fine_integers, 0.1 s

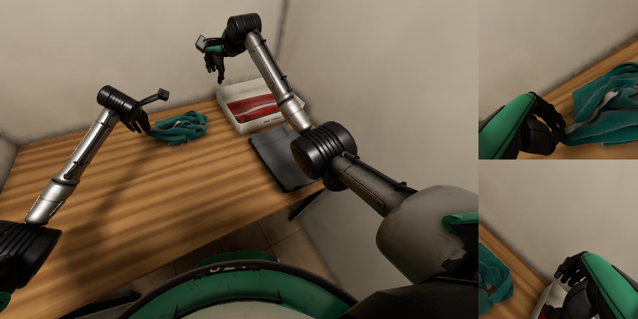R 722 4 234, 21 11 -97, 86 44 24, 46, tips 15 16 124, 21 77 125, 4 77 125, -13 78 122, -28 80 109. L 604 269 110, 7 5 -100, -89 -46 -9, 0, tips 15 -45 122, 21 -59 126, 5 -55 125, -13 -50 121, -28 -52 109. Base. Head -7 49. Camera 139 -9 526, 57 -8 -82, -12 -99 1
72154,412,23390,15650,25637,3111,4592,1450,1648,12416,2087,7747,12519,361,7734,12512,-1251,7778,12152,-2766,7995,10941,60448,26869,10987,-26140,15951,-605,0,1519,-4522,12197,2114,-5852,12628,496,-5539,12518,-1278,-5030,12137,-2797,-5221,10922,0,0,0,-1194,8515

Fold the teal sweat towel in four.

72185,398,23402,15665,25605,3086,4624,1461,1688,12417,2085,7763,12519,366,7682,12506,-1247,7728,12155,-2762,7925,10939,58750,26656,11198,-26297,15709,-598,12,2044,-7734,10220,1957,-3350,11425,511,-4412,11971,-1278,-5024,12138,-2791,-5217,10923,-3,-8,-5,-1186,8517
